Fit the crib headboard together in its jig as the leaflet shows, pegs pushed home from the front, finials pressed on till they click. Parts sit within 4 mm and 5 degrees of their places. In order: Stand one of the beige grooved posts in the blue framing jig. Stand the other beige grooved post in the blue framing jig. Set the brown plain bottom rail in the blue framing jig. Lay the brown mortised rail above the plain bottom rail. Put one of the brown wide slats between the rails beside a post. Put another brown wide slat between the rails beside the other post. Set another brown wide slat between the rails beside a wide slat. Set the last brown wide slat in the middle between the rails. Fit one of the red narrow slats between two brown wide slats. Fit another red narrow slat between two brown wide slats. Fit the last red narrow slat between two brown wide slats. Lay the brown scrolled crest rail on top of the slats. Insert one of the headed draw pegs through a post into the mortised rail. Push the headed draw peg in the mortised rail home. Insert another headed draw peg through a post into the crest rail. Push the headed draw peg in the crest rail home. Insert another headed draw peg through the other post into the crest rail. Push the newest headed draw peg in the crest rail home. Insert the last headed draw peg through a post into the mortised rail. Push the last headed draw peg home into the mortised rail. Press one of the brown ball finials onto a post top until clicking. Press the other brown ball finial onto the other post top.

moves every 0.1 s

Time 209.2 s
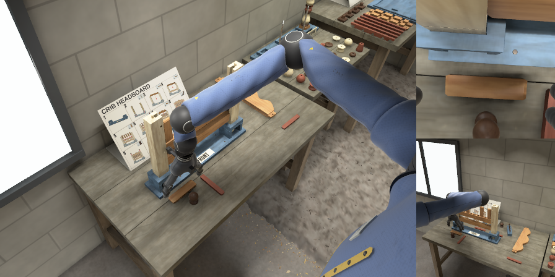C547 R475778448490599509570500571142t500417677i515582678m485581678e572652487

R501507499
R501516499
R501522498
R501522498
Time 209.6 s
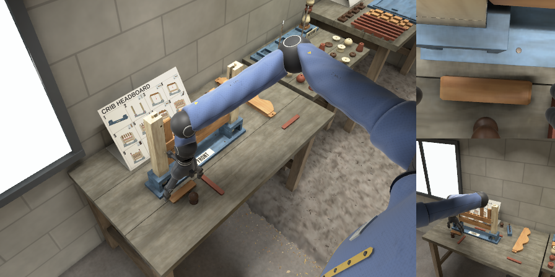C547 R476785447491599509570500572142t500417677i515582678m485581678e571655486

R501520499
R501517499
R501513498
R500508498
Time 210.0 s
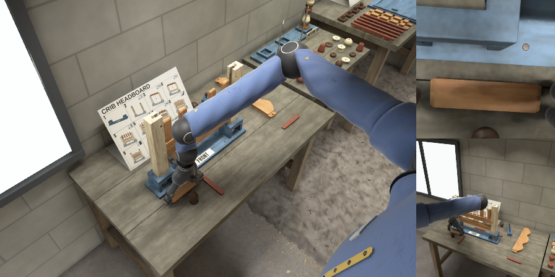C547 R476793447491599509570500572142t500417677i515582678m485581678e571660485

R499503499501500501500
hold
hold
hold
Rt500508500i500492500m500492500
